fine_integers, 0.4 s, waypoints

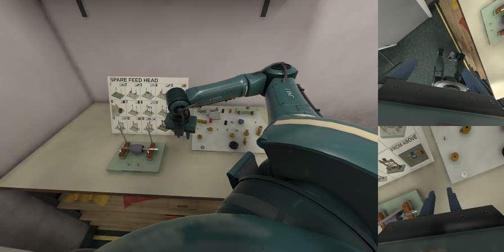R 398 -301 947, 18 -23 -95, -81 -58 -1, 30. L 305 177 1165, 0 0 -100, 0 -100 0, 110. Base. Head -42 40. Camera 92 -57 1327, 57 -51 -64, -67 -74 0
39764,-30108,94711,26553,-13690,4146,2951,30506,17731,116452,31388,35,4,11000,0,0,0,-7348,6970

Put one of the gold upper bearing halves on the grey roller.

33840,-43587,93501,24981,-15304,4531,2951,30501,17733,116453,31400,35,11,11000,5,3,1,-7322,6977
